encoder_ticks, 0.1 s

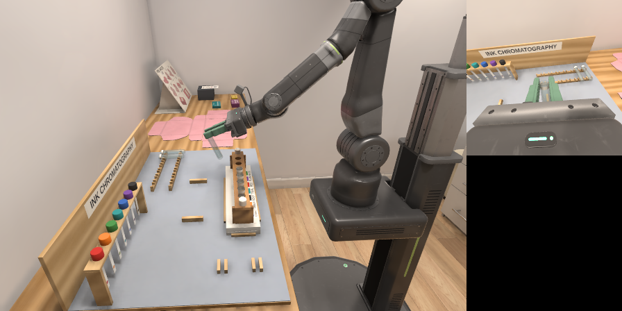R joints -6 12 117 29 -18 -25, 539 -41 200, 92 -6 -39, -6 -100 1, 18. Torso joints 426. Base. Camera 479 782 539, -2 -89 -46, -100 3 -3
1980,2185,3380,2383,1839,1761,18,426,0,0,2048

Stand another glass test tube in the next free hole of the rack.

1900,2157,3460,2419,1670,1768,0,426,0,0,2048
